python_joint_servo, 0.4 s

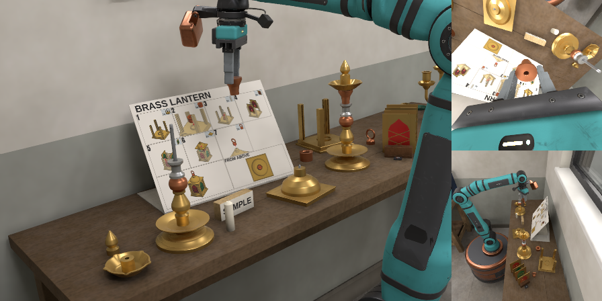R joints -17 -18 99 3 94 -29, 450 132 330, 7 7 -100, -73 68 0, 41. Camera -636 690 516, 86 -42 -29, -46 -89 -9
arm.servo_j([-0.303, -0.317, 1.723, 0.045, 1.649, -0.513])
arm.gripper.move(0.041)

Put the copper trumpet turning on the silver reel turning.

arm.servo_j([-0.588, -0.309, 1.699, 0.028, 1.652, -0.239])
arm.gripper.move(0.031)
